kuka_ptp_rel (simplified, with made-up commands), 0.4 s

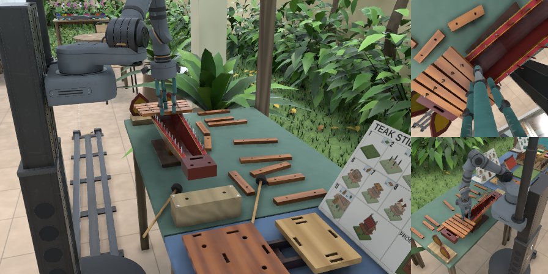R joints 25 -86 44 121 -14 15 67, 369 214 145, 5 0 -100, 0 -100 0, 41. Torso joints 857. Base. Camera 82 -1215 614, 28 88 -38, 95 -30 0

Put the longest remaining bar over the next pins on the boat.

PTP_REL {A1 0.23, A2 -0.41, A3 0.06, A4 -0.09, A5 -0.73, A6 0.05, A7 0.97}
GRIP(56.0)
